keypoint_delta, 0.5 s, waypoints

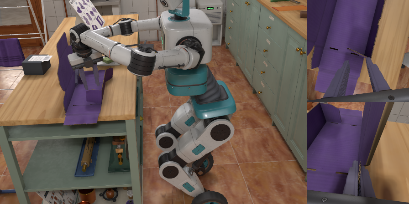R -425 741 1523, 6 57 -82, -100 3 -5, 2. L -293 645 1298, 0 97 25, 90 -11 42, 40. Base. Camera 762, -2 50 87, 100 4 0

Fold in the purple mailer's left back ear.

R500503501495500499504499500 L485506411447450588489483550 B500500500
